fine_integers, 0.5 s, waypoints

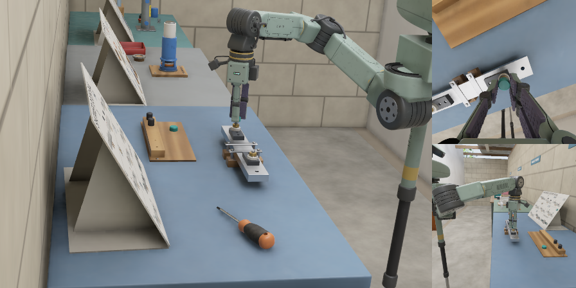R 652 -102 97, 0 0 -100, -40 -92 0, 22. Base. Camera 1055 1682 681, -18 -92 -35, -98 17 7
65182,-10166,9716,-30741,6441,36,2196,0,0,0

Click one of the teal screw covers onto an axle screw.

65180,-10231,9077,-30744,6442,28,7,0,3,0
